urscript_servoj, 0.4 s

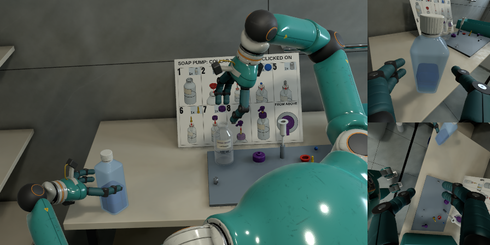R joints 142 65 -48 118 -62 106 -70, 361 -82 1145, 32 18 -93, 92 -28 27, 53, tips 0 -36 145, 12 35 146, -12 35 146. L joints 64 41 7 82 -83 84 -144, 620 169 906, 22 -91 -34, -97 -24 1, 94, tips 0 56 145, 12 -55 146, -12 -55 146. Torso joints 356. Base. Camera -578 674 1768, 73 -48 -48, -58 -81 -7
servoj([2.4867, 1.1268, -0.8371, 2.0550, -1.0817, 1.8437, -1.2137]) # right
rq_move(147) # right
set_thumb([0.000, -0.036, 0.145]) # right
set_index([0.012, 0.035, 0.146]) # right
set_middle([-0.012, 0.035, 0.146]) # right
servoj([1.1184, 0.7090, 0.1221, 1.4319, -1.4466, 1.4741, -2.5124]) # left
rq_move(66) # left
set_thumb([0.000, 0.056, 0.145]) # left
set_index([0.012, -0.055, 0.146]) # left
set_middle([-0.012, -0.055, 0.146]) # left
set_torso([0.356])
set_base([0.000, 0.000, 0.0000])

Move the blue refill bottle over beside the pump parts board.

servoj([1.1302, 0.6709, 0.0793, 1.4344, -1.4824, 1.4275, -2.5073]) # left
set_base([0.000, 0.000, -0.0004])
